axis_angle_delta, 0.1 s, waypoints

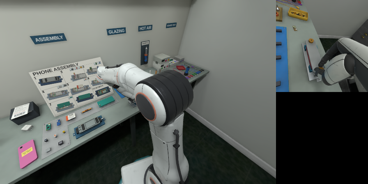R 548 19 54, 19 -7 -98, -35 -94 0, 0, tips 32 54 174, 24 83 178, 9 64 89, -15 61 79, -31 59 72. Camera 22 132 580, 73 -22 -65, -29 -96 0

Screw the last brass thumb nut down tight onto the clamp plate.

position: -0.2 0.1 0.0; rotation: 0.32 0.71 -0.62 0.6; thumb: -0.4 1.0 -0.3; index: 0.2 -1.7 -0.6; middle: 0.0 0.0 0.0; ring: 0.0 0.1 0.0; little: 0.1 0.0 0.0
